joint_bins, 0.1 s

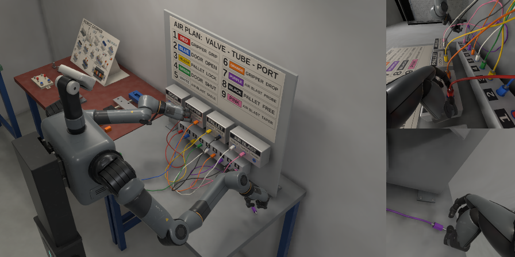R joints 17 35 -21 86 10 -67 56, 628 -367 49, 0 1 -100, 87 -50 0, 8, tips 17 29 108, 25 63 109, 6 44 75, -13 40 67. L joints 17 46 -32 114 29 -28 -39, 649 148 214, 84 6 -53, -19 96 -19, 5, tips 18 -30 107, 25 -59 109, 6 -45 63, -14 -43 56. Torso joints 763. Base. Camera -335 -1164 1485, 47 61 -63, 79 -61 0

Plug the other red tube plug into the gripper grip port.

128 128 128 128 128 128 128 20 128 128 128 128 128 128 128 128 128 128 128 128 124 129 129 132 126 127 129 28 128 129 128 129 124 127 128 129 131 128 130 131 128 128 128 128
